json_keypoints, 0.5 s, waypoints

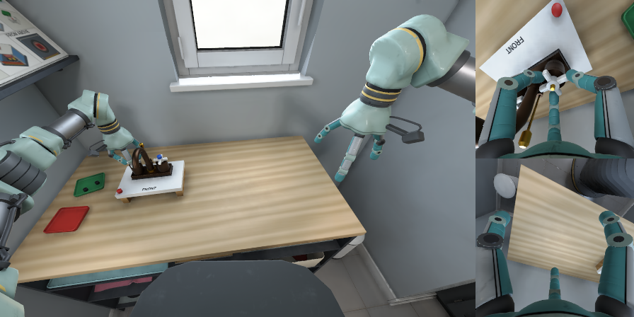R 439 -282 321, 0 0 -100, 0 100 0, 142, tips 0 -82 147, 71 41 147, -71 41 147. L 605 413 146, 1 -5 -100, -9 99 -5, 38, tips 0 29 146, 22 -14 145, -22 -14 145. Base. Camera 109 0 627, 72 -1 -69, -1 -100 0
{"right": {"points": [439.3, -281.7, 441.5, 439.0, -362.7, 321.4, 439.0, -200.6, 321.5], "thumb": [0.0, -81.8, 146.7], "index": [70.7, 40.8, 146.7], "middle": [-70.7, 40.8, 146.7]}, "left": {"points": [604.6, 418.8, 265.9, 602.7, 441.8, 144.6, 608.1, 384.2, 147.4], "thumb": [0.0, 29.2, 146.5], "index": [21.7, -14.2, 145.0], "middle": [-21.6, -14.1, 145.5]}, "base": [0.0, 0.0, 0.000]}

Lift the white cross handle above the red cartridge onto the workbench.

{"right": {"points": [439.2, -281.5, 441.5, 439.0, -362.4, 321.4, 439.1, -200.3, 321.6]}, "left": {"points": [591.9, 441.6, 302.6, 590.5, 457.3, 181.7, 594.4, 414.2, 183.8], "thumb": [0.0, 21.5, 144.3], "index": [19.6, -9.2, 143.9], "middle": [-18.5, -8.1, 143.6]}}
